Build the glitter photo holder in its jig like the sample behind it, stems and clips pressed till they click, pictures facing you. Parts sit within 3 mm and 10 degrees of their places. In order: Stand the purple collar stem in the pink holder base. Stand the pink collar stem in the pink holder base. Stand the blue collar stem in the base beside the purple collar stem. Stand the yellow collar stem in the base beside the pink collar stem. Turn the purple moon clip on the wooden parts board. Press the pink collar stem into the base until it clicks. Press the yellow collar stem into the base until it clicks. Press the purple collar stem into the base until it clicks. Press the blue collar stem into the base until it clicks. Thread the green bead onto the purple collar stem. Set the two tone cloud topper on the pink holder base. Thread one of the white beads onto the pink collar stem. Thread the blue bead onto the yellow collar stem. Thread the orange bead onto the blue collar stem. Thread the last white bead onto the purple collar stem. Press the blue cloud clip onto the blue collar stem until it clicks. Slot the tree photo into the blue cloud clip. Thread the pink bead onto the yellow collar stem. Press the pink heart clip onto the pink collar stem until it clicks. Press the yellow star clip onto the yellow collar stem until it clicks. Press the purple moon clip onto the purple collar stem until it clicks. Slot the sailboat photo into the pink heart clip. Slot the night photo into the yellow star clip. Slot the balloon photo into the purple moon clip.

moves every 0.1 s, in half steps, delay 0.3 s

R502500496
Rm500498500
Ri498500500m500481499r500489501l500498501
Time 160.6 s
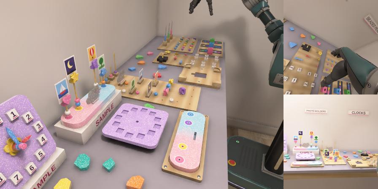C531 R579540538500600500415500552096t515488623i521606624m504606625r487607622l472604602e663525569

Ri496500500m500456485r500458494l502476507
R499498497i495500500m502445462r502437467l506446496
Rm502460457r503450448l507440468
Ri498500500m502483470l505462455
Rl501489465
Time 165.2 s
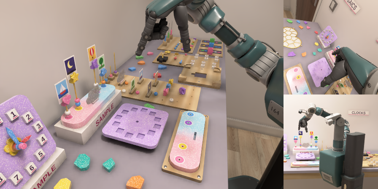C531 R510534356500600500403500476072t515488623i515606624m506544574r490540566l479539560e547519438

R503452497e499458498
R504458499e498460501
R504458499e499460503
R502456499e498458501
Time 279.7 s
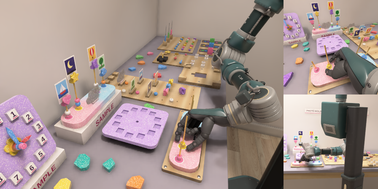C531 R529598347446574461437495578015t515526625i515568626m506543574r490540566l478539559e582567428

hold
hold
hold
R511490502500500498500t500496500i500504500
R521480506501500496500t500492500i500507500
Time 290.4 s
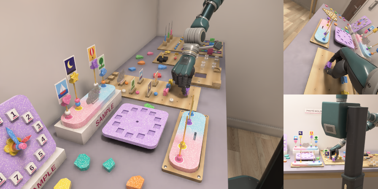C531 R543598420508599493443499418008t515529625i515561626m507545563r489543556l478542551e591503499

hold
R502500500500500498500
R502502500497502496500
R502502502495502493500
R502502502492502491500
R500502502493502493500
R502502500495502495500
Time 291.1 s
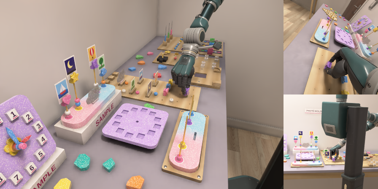C531 R543599420509599492443499418008t515529625i515561626m507545563r489543556l478542551e591503499

R504506499
R504508497
R504508497
R502506498
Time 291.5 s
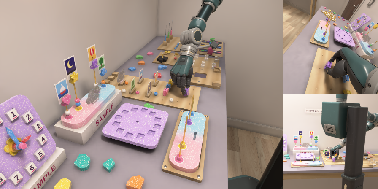C531 R543599421514598487441498419008t515529625i515561626m507545563r489543556l478542551e591504499

hold
R503502495
hold
hold
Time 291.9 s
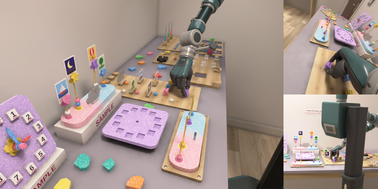C531 R543601421514598487441498419008t515529625i515561626m507545563r489543556l478542551e591505498

hold
Rt501507498i501493498
Rt500501500i500499500
Rt500499500i500501500
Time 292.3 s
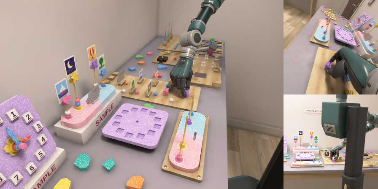C531 R543601421514598487441498419008t515529625i515561626m507545563r489543556l478542551e591505498

Rt500499500i500502500
Rt500498500i500502500
Rt500498500i499502500
Rt500493499i500509499m500498503r500499502l501498502
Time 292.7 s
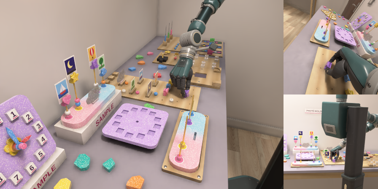C531 R543601421514598487441498419011t515528625i515562626m507545563r489543556l478542551e591505498

Rt500488499i500513499m500497505r500498506l500499503
Rt500491500m500499507r500500505l501498506
Rt500496500i500506500m500500506r500499503l500499504
Rm499501506r500500502
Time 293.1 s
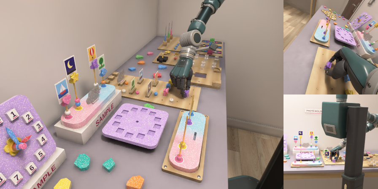C531 R543601421514598487441498419015t515525625i515566626m507544564r489542557l478542551e591505498

Rr500500502l500500502
Rr500500502
Rr500500502l501500502
hold
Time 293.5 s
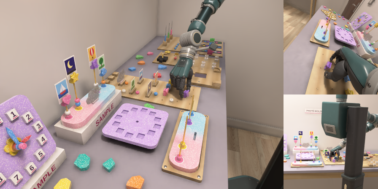C531 R543601421514598487441498419028t515516624i515577625m507543572r490541562l478540557e591505498

Rr500500502
hold
R502494498t500498500i500502500r500499501l500500501
R504484497
R504472497
R503460495
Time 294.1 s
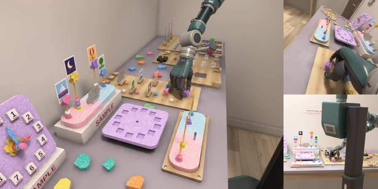C531 R543601421514598487441498419029t515516624i515577625m506543574r490541566l479540559e591505498

R501458496
R501466496
R504478497
hold
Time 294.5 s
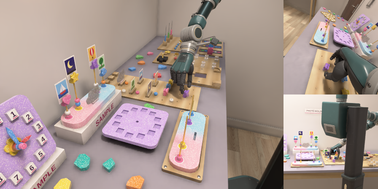C531 R543595421514598487441498419031t515515624i515579625m506543574r490540566l478539560e590500499

hold
hold
hold
hold
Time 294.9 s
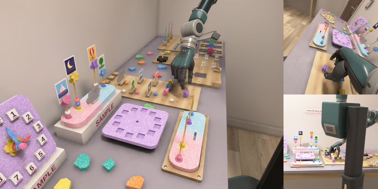C531 R543591421514598487441498419031t515515624i515579625m506543574r490540566l478539560e590495499

Rt500497501i501504501m500500505
Rt500489502i503513502m499505523
Rt500480501i505521500m499522542
Rt500478498i503517498m501555543
Rt500484497i505513497m501552526
Ri504507498m501539507
Rm501517500
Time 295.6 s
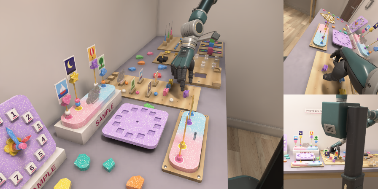C531 R543591421514598487441498419052t515503626i518593627m505548599r490540566l478539560e590496499

hold
R501496496t500502501i501494501m500496500
R501486494500502500500t500508501i500488501m500489499
R500472488500504500500t500511502i500485501m500489500
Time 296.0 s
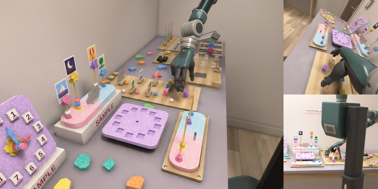C531 R543591421514598487441498419096t515488623i523606624m506604626r490540566l478539560e590496499

R497458474500508502500t500514501i500488500m500488500
R494450456500512502500i500488500m500488500
R492446432502518502500i500488500m500488500
R487448413502522502500t500504498i500488500m500488500
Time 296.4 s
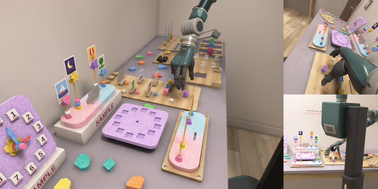C531 R543589420514598487440498420086t515494624i523594625m506596625r490540566l478539560e590494500

R481452402503524504500t500509499i500488500m500488500
R478460400503526504500t500511500i500488500m500488500e476634457
R478466398503528504500t500512500i500489500m500488500
R478472396503528504500t500511500i500494500m500495500
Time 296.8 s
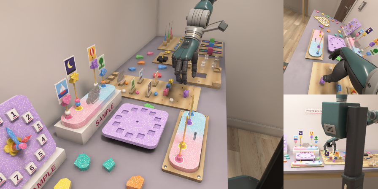C531 R541578408512598487431498427060t515505625i524578625m506581625r490540566l478539560e589500499

R477478394503526504500t500511500i500497500m500495500
R479484392503526504500t500511500m500497500
R479488392505528503500t500501499i500498499m500497499
R479492390504528501500t501505499i500496499m500495499r500500498l501500498
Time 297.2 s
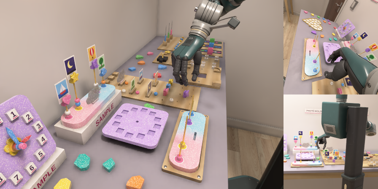C531 R535570387507599486419498442032t515519624i524565626m506567625r490540566l478539560e582530485

R481496390504526501500t500503500i501500500m500499500r501500500l501500500
R481504392503526504500t500504500i500499500m500499500l501500500
R479516394503526504500t500508498i499497499m500498499r500500498l500500498e472522375
R480528400504524501500t500499500i500501500m500501500r499500500l500499500e482512385
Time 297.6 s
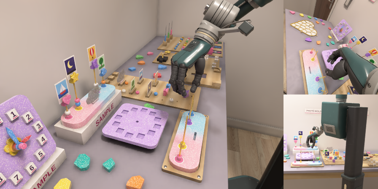C531 R530568364503599488409498459022t515526624i524562625m506563625r490540566l478539559e569551456

R486544419504520501500t500499501m500502501l500500501e497512413
R492556444502516502500r500500502e511514447
R497558474
R501554494
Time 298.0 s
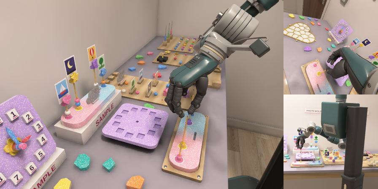C531 R525570342500600490403498476013t515533623i523561624m506561624r490540564l479539558e563556429

R502556500
R502560500
R504554499
R504544499
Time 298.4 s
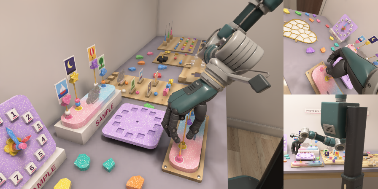C531 R524582334499600492402498483018t515530624i524563625m506564625r490540566l479539560e566559422

R502528500
R502516500
hold
R502502498
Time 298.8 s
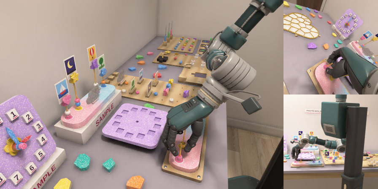C531 R524593335499600492402498483018t515530624i524563625m506564625r490540566l479539560e570561423

hold
hold
hold
hold
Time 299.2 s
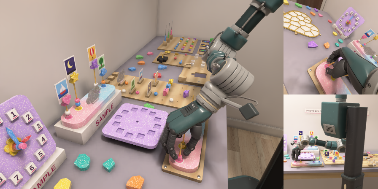C531 R524596335499600491402497483018t515530624i524563625m506564625r490540566l479539560e571561424

R502498500
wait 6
R504498497500500502500t500506500i500496500m500495500
R504500497500498502500
Ri500496500m500494500
R502504500t500505500i500496500m500494500
Rt500504500i500496500m500494500
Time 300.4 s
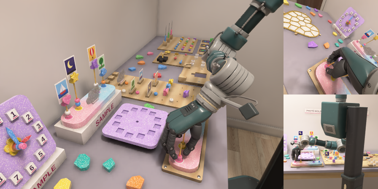C531 R524595335498600491402497483016t515531624i524563625m506563626r490540566l479539560e571561424

R504504497t500505500i500496500m500494500e494498503
R504504497t500505499i500496500m500499499
R502506500t500500499i500495500
R502512500t500503499i499498500m500497499
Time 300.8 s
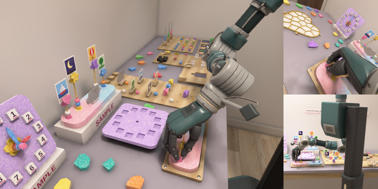C531 R524596334498600491402497482003t515538625i524557625m506555626r490540566l479539560e571562424

R502518500t500507498i499499499m499494498r500500499l500500499
R504522499t500513496i499498498m499492497r500500497l500500497
R504528499t501516495i499496498m499491496
R502534500r500500497l501500497
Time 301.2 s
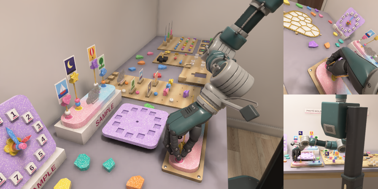C531 R524596334498600491402496482000t516539624i524552625m507555626r490540566l479539560e570561424

R502538500t501514495r500500497l501501498
R502540500r500500497l501501498
hold
R500542498r500500497l500500498
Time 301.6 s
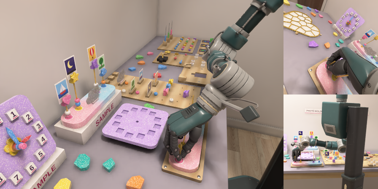C531 R524597334497599490402495482000t516541624i523552624m506555626r490540563l479539557e570561424

hold
Rr500501497l500500498
hold
R500540500l500500498
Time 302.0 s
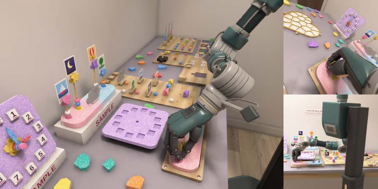C531 R524597334497599490402495482000t516541624i523552624m506554626r490540559l479540554e571562424

R502530500t500508497i499500499m500495497r500500501l500500501
R502516500t500498500i500506501m501503499r500499504l501498503
R502506500t499490501i501511501m501508499r499502506l500499506
R500498498t500488501i501511501m501509499r500500507l500499504
R502496500t500488501i500508501m500508500l500500503
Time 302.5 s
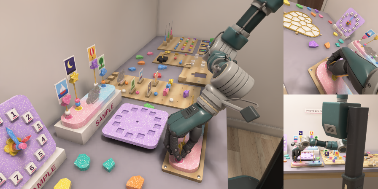C531 R524597334497600490402495482000t516541624i523552624m506555626r490541557l478540552e570562424

Rt500492500i500503500m500503500
Rt500498500l501500502
Rt500501500i500499500
Rt500502500l500500501
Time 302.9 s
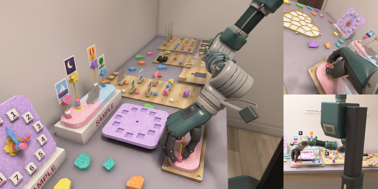C531 R524597334498600491402497482020t515529624i524564625m506565625r490540565l478539558e570562424

hold
hold
R502488500498500500500
R502474500
R502458502496500499500e487490506
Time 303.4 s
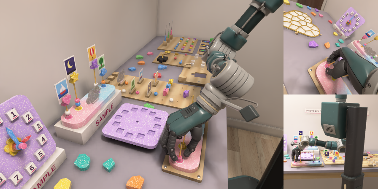C531 R524596334498600491402497482020t515529624i524564625m506564625r490540566l479539559e571562424

R503446504494500499500
R507432515491500497500
R511432529489500498500
R518478544487500496500
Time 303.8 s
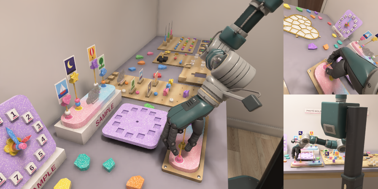C531 R524590335499599489402497482020t515529624i524564625m506564625r490540566l479539559e569561425

R521530549485498497500
R517556540487500498500
R510554523492500499500e528504544
R506544509496500499500e515500526
